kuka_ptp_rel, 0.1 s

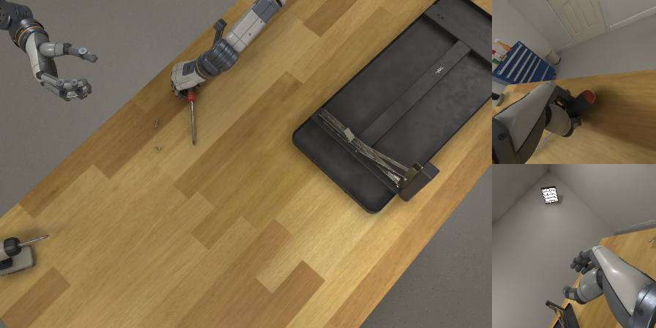R joints 56 53 -54 129 -159 33 -36, 467 -1 396, 22 98 0, 98 -22 0, 40, tips 15 19 124, 21 74 125, 4 75 126, -12 75 122, -28 77 109. L joints 37 64 -65 111 -84 56 114, 304 150 21, -1 0 -100, 13 99 -1, 11, tips 17 -33 123, 21 -61 124, 4 -58 124, -12 -56 121, -27 -58 109. Torso joints 689. Camera 956 315 1205, -33 -2 -94, 4 100 -3

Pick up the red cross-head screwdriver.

R: GRIP(40.3)
L: PTP_REL {A1 0.40, A2 0.27, A3 0.24, A4 0.52, A5 0.22, A6 0.41, A7 0.47}
L: GRIP(0.0)
